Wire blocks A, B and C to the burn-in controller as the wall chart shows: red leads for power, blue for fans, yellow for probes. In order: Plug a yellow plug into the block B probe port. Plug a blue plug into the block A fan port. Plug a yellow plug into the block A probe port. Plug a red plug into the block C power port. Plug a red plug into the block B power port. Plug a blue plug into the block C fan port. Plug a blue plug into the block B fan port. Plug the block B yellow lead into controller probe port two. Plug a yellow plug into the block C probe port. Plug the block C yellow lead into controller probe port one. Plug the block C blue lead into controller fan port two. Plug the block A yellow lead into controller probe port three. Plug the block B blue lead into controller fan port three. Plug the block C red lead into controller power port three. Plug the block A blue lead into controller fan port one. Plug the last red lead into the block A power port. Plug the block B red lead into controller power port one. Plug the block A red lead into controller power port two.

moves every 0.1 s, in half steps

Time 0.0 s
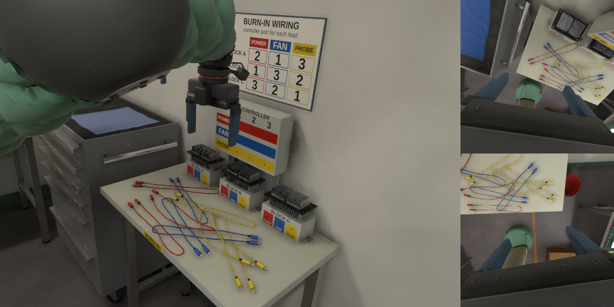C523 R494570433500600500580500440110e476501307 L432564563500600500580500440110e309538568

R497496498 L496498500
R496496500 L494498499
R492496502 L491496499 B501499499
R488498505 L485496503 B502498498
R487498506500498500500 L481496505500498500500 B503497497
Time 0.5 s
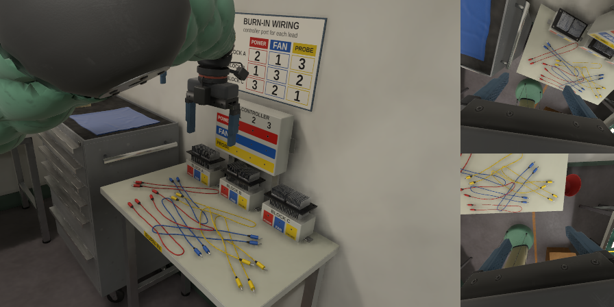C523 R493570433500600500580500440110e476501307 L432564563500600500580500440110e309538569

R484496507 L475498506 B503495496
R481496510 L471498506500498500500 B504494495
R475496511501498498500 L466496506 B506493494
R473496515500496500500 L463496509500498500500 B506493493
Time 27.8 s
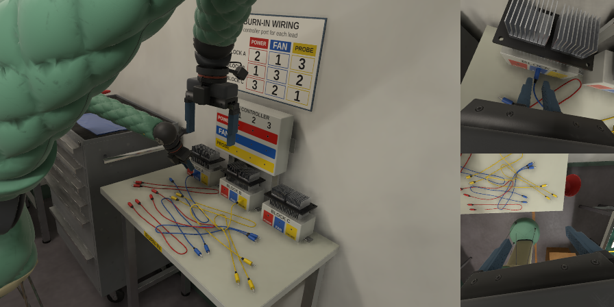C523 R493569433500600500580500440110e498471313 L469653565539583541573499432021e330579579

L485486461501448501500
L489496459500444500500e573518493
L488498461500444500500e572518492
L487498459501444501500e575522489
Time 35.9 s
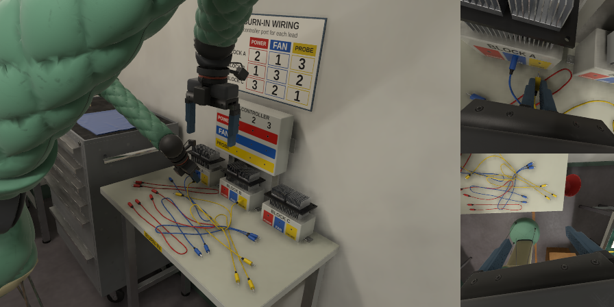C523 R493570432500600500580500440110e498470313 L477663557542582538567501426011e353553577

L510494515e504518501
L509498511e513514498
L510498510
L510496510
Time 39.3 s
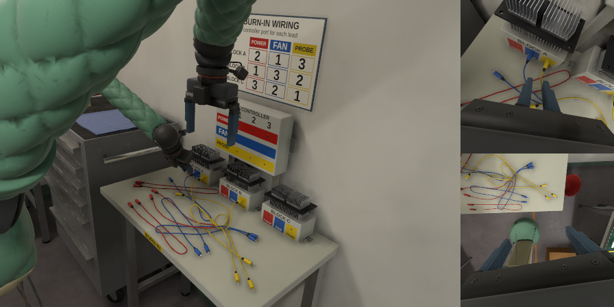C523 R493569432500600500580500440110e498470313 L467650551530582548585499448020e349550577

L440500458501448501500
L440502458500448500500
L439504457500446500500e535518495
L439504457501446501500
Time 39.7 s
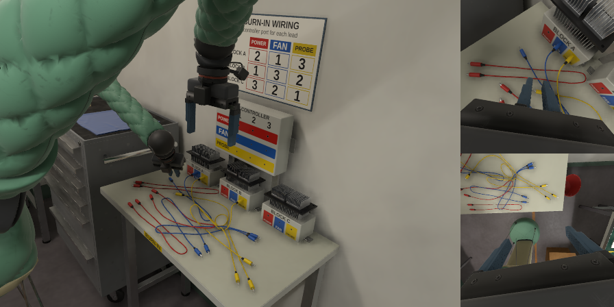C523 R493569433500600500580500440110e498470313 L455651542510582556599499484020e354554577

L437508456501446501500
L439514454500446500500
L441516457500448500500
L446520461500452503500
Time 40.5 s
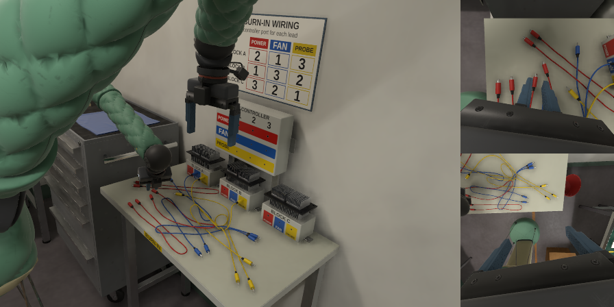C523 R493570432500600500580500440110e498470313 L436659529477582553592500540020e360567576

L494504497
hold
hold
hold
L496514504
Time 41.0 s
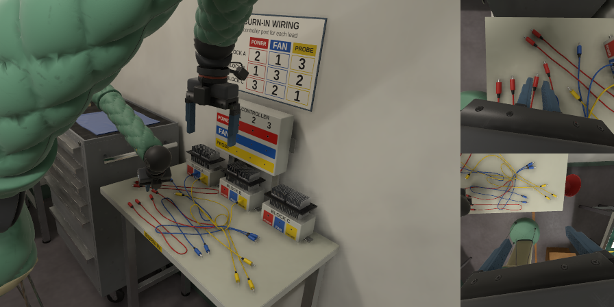C523 R493570432500600500580500440110e498470313 L436660529477582553591500540020e361567576

L494530509499498499500e500514500
L494536509
L497532506499500499500
L497526503
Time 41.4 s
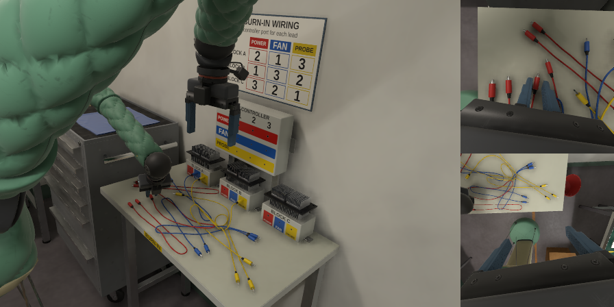C523 R493570432500600500580500440110e498470313 L436668530477582552591500541020e360570576

L497520500
hold
hold
L497498500500500500480
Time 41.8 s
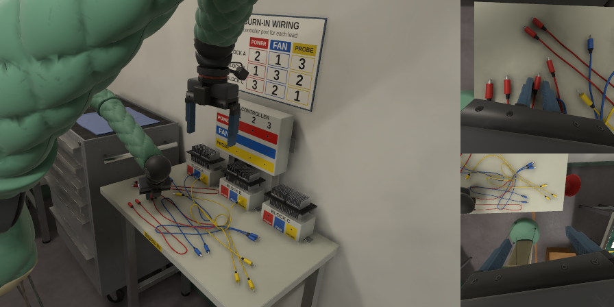C523 R493570432500600500580500440110e498470313 L436670530477582552591500541020e361572575

hold
hold
hold
hold
hold
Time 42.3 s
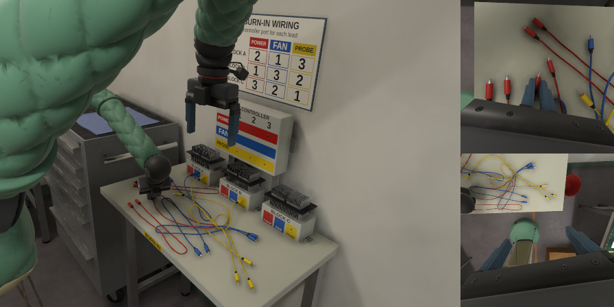C523 R493570432500600500580500440110e498470313 L435670530477582552591500541011e360572575

L503472497500502500500
L510448493500504500500
L538440478500516500500
L569442464500528500500
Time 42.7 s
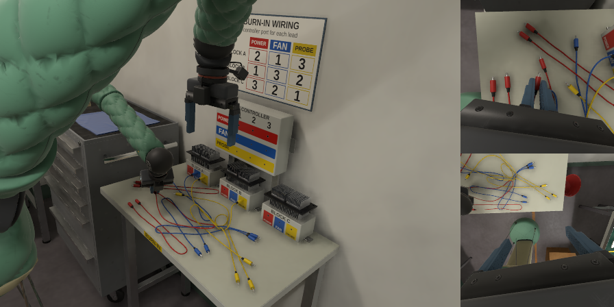C523 R493569432500600500580500440110e498470313 L441660527481583553594500533011e363568575

L590452453500534500500
L598464448500538500500e593472467
L600474449501538499500
L600480449501538499500
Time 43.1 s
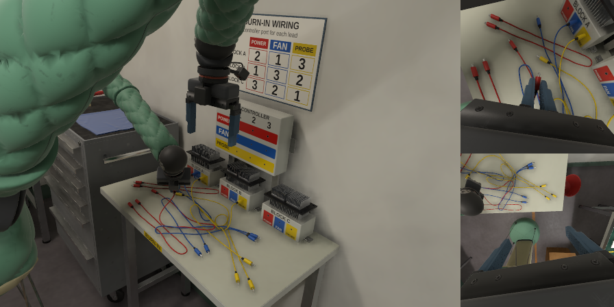C523 R493570432500600500580500440110e499469314 L463654517496582557600501507011e381561569

L601486448500540500500
L604488448499540499500
L601492450500540497500
L601494450500540497500
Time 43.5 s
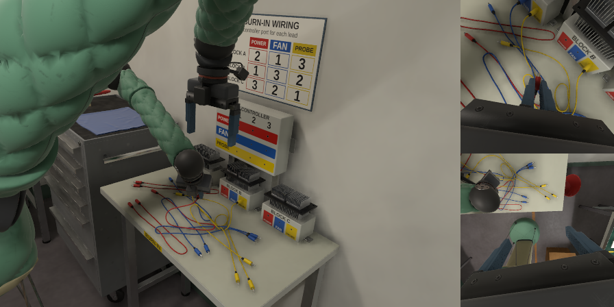C523 R493570432500600500580500440110e498469314 L486652505513582556597501477011e397559561

L601498450499538499500
L605500452499540499500
L604504453500540497500
L605508455500540497500
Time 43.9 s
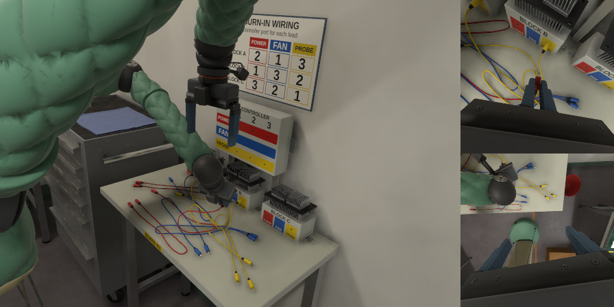C523 R493570432500600500580500440110e498469314 L508653495528582550587500450011e410558552

L605514460500538500500
L607520464500536500500
L594526475500530497500
L583530486500526497500
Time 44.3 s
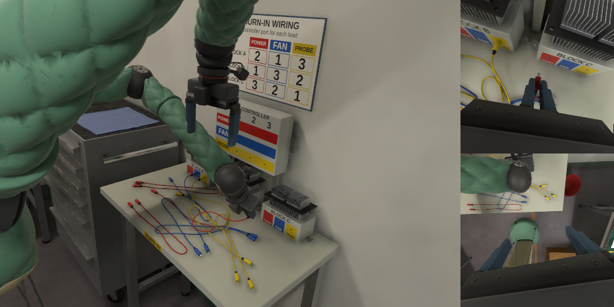C523 R493570432500600500580500440110e498469314 L531658488539582542572501431011e422561542

L555528501499516499500
L530524507
L511514508499502499500
L503504506
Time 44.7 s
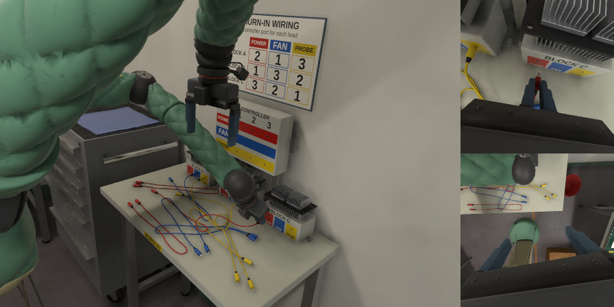C523 R493570432500600500580500440110e498469314 L538663489542582539568500427011e425565539

hold
hold
hold
hold
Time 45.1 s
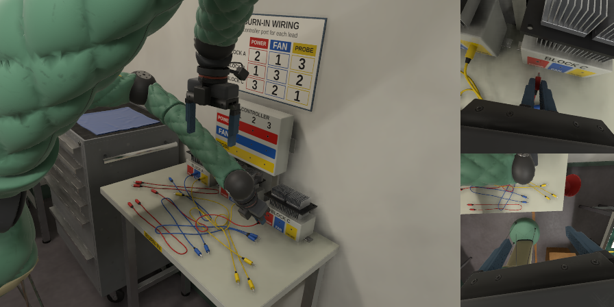C523 R493570432500600500580500440110e498469314 L538663489542582539568500427011e425565539

hold
L496496501
hold
L496496501
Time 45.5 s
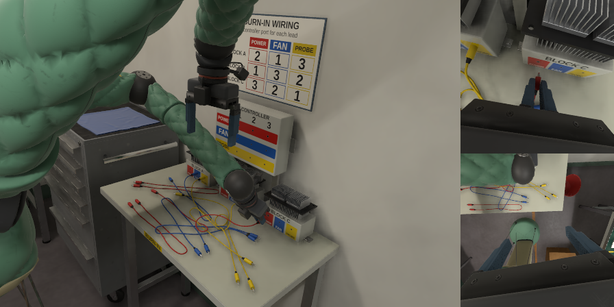C523 R493570432500600500580500440110e498469314 L538663489542582539568500427011e424565540

hold
hold
L499498510
L500496520500502500500
L503496520
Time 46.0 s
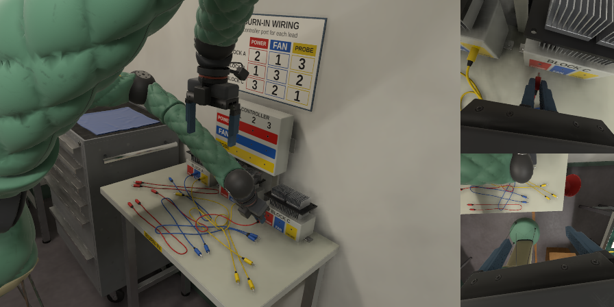C523 R493570432500600500580500440110e498469314 L538663491542582539568500427011e423565541

L507496515
L510496510
L510496510
L510496510
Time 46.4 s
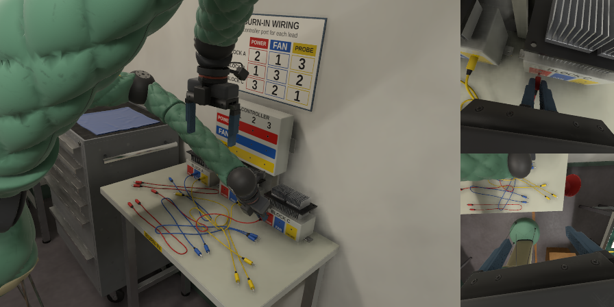C523 R493570432500600500580500440110e498469314 L540663494542582539568500426011e424565541

L509498511
L512498514
L514498517
L514498517
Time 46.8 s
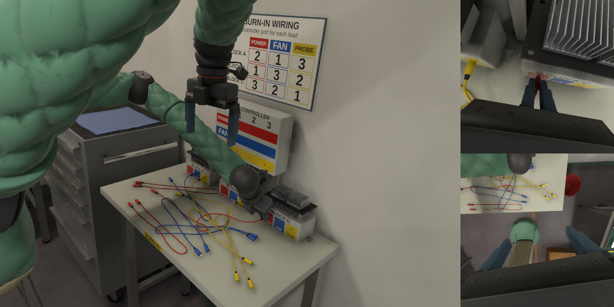C523 R493569432500600500580500440110e498469314 L542663495541583538567500426011e424566540

hold
hold
L502498507
L497498503
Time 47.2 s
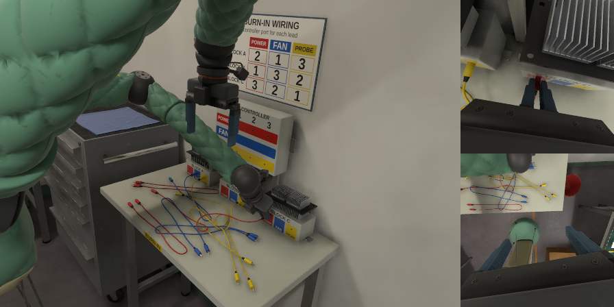C523 R493570432500600500580500440110e498469314 L542663496541583538567500426011e424566540

L496498501
L494498500
hold
hold
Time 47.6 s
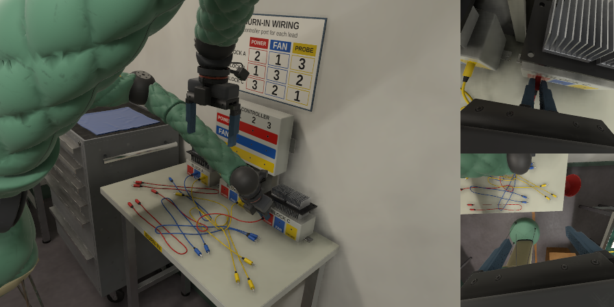C523 R493570432500600500580500440110e498469314 L542663496542582538567500426011e424565540

L496498501500500500510
L496498501500500500509
hold
L497496500
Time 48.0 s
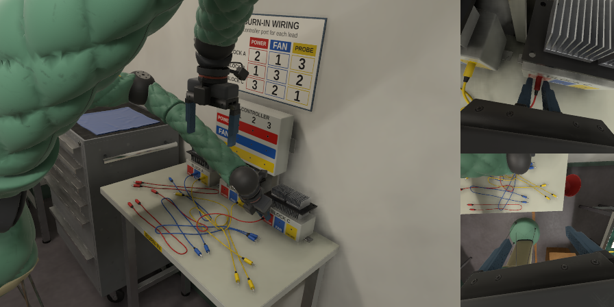C523 R493570432500600500580500440110e498469314 L542663496542582538567500426020e424566541

hold
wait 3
L489476492
L479456485500498500500
L457438481500494500500
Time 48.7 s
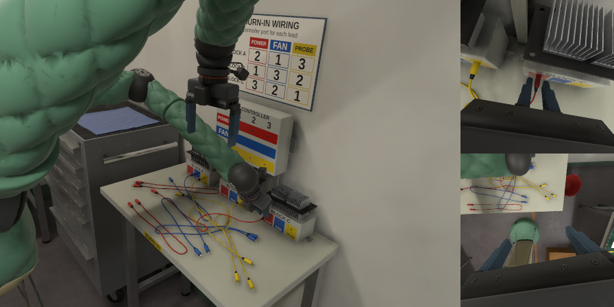C523 R493570432500600500580500440110e498469314 L540659494542582539568500426020e423563541

L436436480500488500500
L414448491500478500500
L400466506500468500500
L390478516500462500500
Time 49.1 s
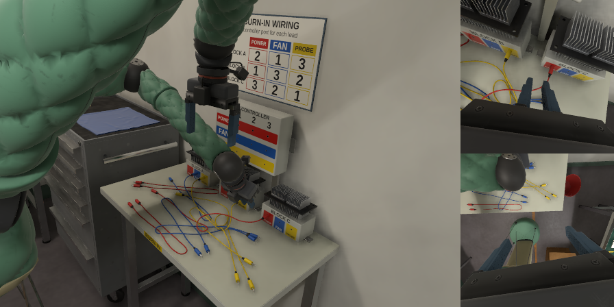C523 R493570432500600500580500440110e498469314 L523648492536582545578500437020e417556547

L390484519500462500500e469490523
Re507510510 L390488521501460501500e468496525
L390490521501460501500e466506526
L389490523500458500500
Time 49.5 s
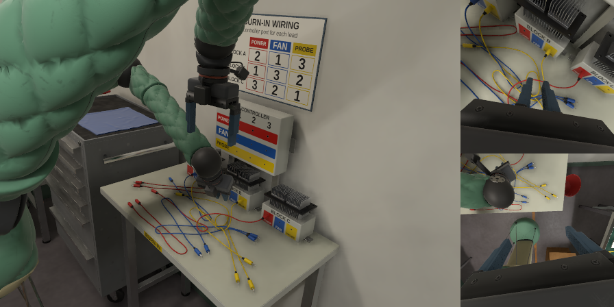C523 R493569432500600500580500440110e498470314 L501645497523582553592499462020e408553553

L387498521499458501500
L389498523500458503500
L390500524501460501500
L387502524501458501500
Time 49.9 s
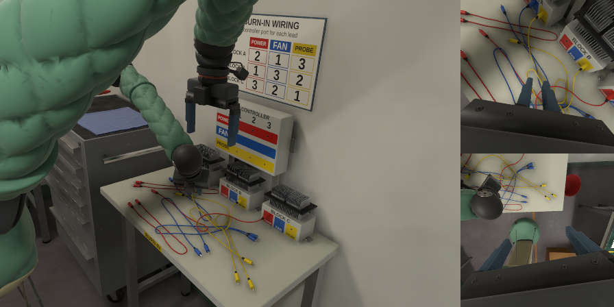C523 R493570432500600500580500440110e498470314 L478645501506582557600499491020e398556560

L389502523500458500500e458494523
L390504521499458501500e459478519
Re509504514 L391506523500458503500e452492523
L389514523500458503500e448496525
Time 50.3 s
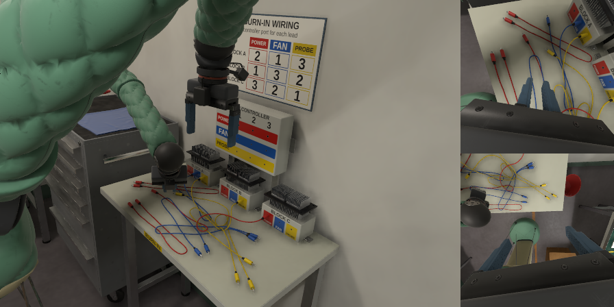C523 R493570432500600500580500440110e498471313 L454647506488582556598500521020e387554566

L390512524500458500500e448478522
L391520523500458500500e445498522
L397524520500460500500
L407534518499464501500
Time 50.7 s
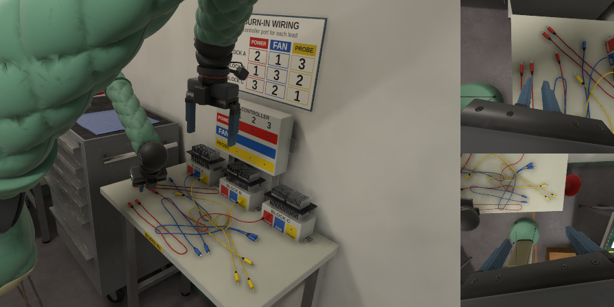C523 R493569432500600500580500440110e498470314 L432651511473582550587499549020e374553571

L424540515499472501500
L452536509501482501500
L475530503501490501500
L490516502
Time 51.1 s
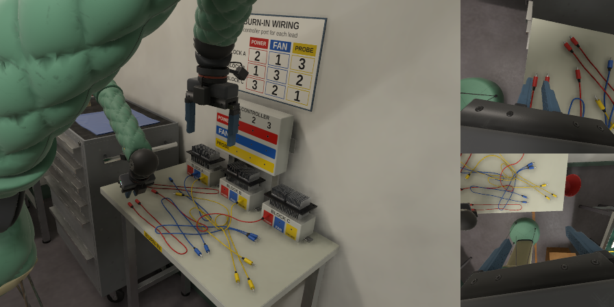C523 R493570432500600500580500440110e498470313 L421659513465582546579500561020e367559574

hold
hold
L497498500
hold
hold
